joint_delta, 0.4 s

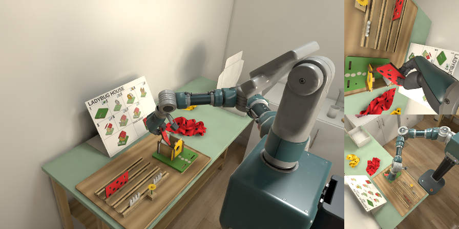R joints 81 52 -89 96 60 -74 -17, 595 -271 191, 9 -66 -74, 57 64 -50, 1, tips 15 40 124, 25 55 126, 6 56 125, -10 42 56, -22 42 51. Torso joints 791. Base. Camera -3 489 903, 49 -68 -54, -78 -62 7

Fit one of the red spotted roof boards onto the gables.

R529533463476554501272499t502518493i497490496m499493497r500499501l500500500 T498 B500500500
